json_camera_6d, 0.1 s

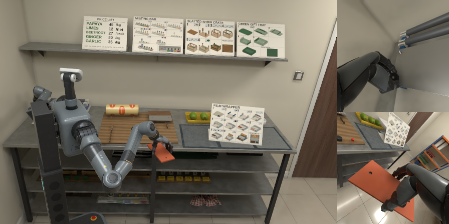R -47 240 1644, -6 90 43, 87 -17 47, 84, tips 17 -3 124, 28 97 125, 6 98 125, -17 98 122. L -1112 -39 2327, -6 90 43, 63 36 -68, 20, tips 18 -26 123, 25 -62 124, 6 -63 125, -13 -41 58. Base. Camera 1131, 6 -90 -43
{"right": {"position": [-0.047, 0.240, 1.644], "rotation": [-0.498, -0.399, 0.770, 0.865, -0.168, 0.473], "gripper": 0.084, "thumb": [0.017, -0.003, 0.124], "index": [0.028, 0.097, 0.125], "middle": [0.006, 0.098, 0.125], "ring": [-0.017, 0.098, 0.122]}, "left": {"position": [-1.112, -0.039, 2.327], "rotation": [0.772, -0.230, 0.592, 0.633, 0.363, -0.684], "gripper": 0.020, "thumb": [0.018, -0.026, 0.123], "index": [0.025, -0.062, 0.124], "middle": [0.006, -0.063, 0.125], "ring": [-0.013, -0.041, 0.058]}, "base": [0.000, 0.000, 0.000]}

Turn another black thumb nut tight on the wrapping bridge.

{"right": {"position": [-0.047, 0.239, 1.644], "rotation": [-0.498, -0.400, 0.770, 0.865, -0.168, 0.473], "gripper": 0.070, "thumb": [0.019, 0.030, 0.124], "index": [0.030, 0.077, 0.126], "middle": [0.004, 0.087, 0.125], "ring": [-0.020, 0.093, 0.123]}, "left": {"position": [-1.111, -0.039, 2.327], "rotation": [0.883, -0.152, 0.444, 0.466, 0.403, -0.788], "gripper": 0.005, "thumb": [0.018, -0.045, 0.117], "index": [0.024, -0.053, 0.121], "middle": [0.006, -0.052, 0.121], "ring": [-0.013, -0.041, 0.058]}, "base": [0.000, 0.000, 0.000]}
